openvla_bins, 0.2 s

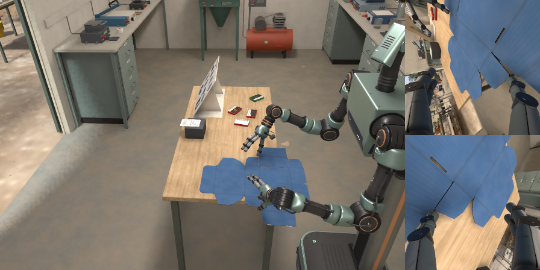R 260 83 1791, -47 87 12, -62 -24 -75, 124, tips 0 -72 147, 12 69 148, -12 68 148. L 238 258 1521, -30 8 95, 26 96 1, 126, tips 0 73 146, 12 -74 147, -12 -74 147. Base. Camera 1955, -4 -83 -56

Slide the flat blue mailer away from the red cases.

138 129 117 113 142 120 242 128 128 128 128 128 128 128 128 128 118 128 119 138 124 131 255 128 128 128 128 128 128 128 128 128 128 128 128
